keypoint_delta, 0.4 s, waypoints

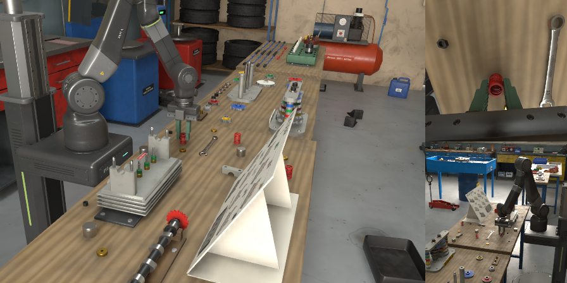R -78 550 1317, 0 100 1, 96 0 -28, 23. Base. Camera 1400, 2 40 92, 100 -5 0

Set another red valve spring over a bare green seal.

R495446480523500494478500507 B500500500
